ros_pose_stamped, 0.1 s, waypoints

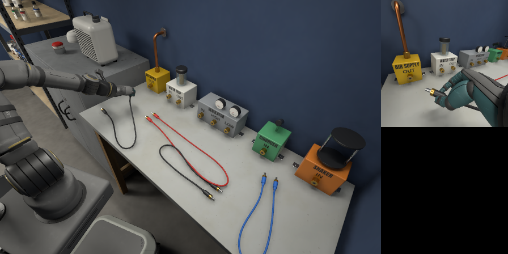R 567 56 101, 61 24 -75, 38 -92 2, 3, tips 13 28 104, 14 50 106, 5 38 53. Base. Camera -83 -476 651, 69 23 -69, 35 -94 3
pose: {position: {x: 0.5671, y: 0.0560, z: 0.1012}, orientation: {x: -0.918, y: -0.186, z: -0.345, w: 0.059}}
gripper: {position: 0.0032}
thumb: {thumb_x: 0.0133, thumb_y: 0.0282, thumb_z: 0.1044}
index: {index_x: 0.0136, index_y: 0.0504, index_z: 0.1055}
middle: {middle_x: 0.0055, middle_y: 0.0376, middle_z: 0.0531}
base: {forward: 0.0000, left: 0.0000, turn_left: 0.000}

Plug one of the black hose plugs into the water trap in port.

pose: {position: {x: 0.5840, y: 0.0125, z: 0.1006}, orientation: {x: -0.932, y: -0.058, z: -0.359, w: 0.007}}
gripper: {position: 0.0000}
thumb: {thumb_x: 0.0153, thumb_y: 0.0402, thumb_z: 0.1014}
index: {index_x: 0.0147, index_y: 0.0392, index_z: 0.1021}
middle: {middle_x: 0.0054, middle_y: 0.0376, middle_z: 0.0530}
